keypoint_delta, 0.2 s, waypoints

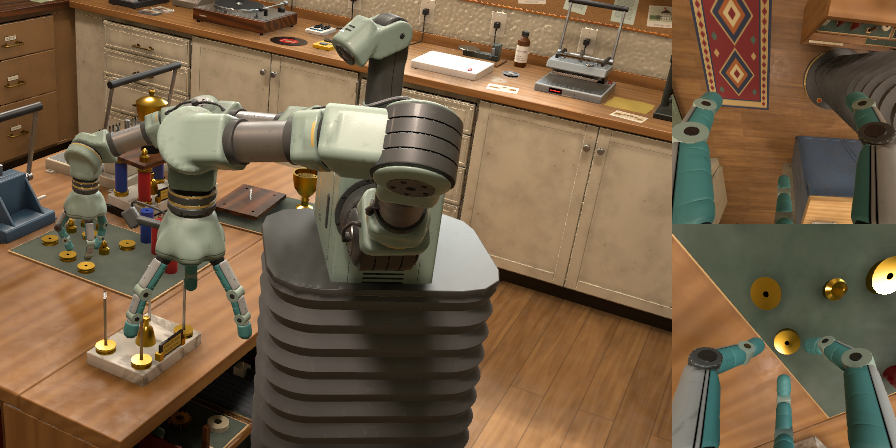R -501 952 1844, -5 100 2, 100 5 -6, 52, tips 0 -34 146, 29 17 147, -30 17 146. L -139 603 1010, 0 100 0, -12 0 99, 142, tips 0 82 147, 71 -41 147, -71 -41 147. Base. Camera 1019, 4 41 91, 100 -9 0

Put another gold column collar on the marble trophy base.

R502540501t500500500i501500500m500501500 L500500499 B500500500
